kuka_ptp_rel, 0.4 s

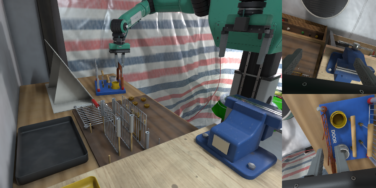R joints 53 91 -73 117 -99 71 -43, 403 -514 136, 0 0 -100, 94 -34 0, 24. L joints 86 34 -81 142 -87 97 -72, 323 100 283, 0 0 -100, 0 100 0, 110. Torso joints 751. Base. Camera 911 373 387, -55 -74 -39, -81 59 2

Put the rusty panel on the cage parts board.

R: PTP_REL {A1 -0.78, A2 -0.52, A3 -0.52, A4 -0.46, A5 -0.77, A6 -1.09, A7 0.24}
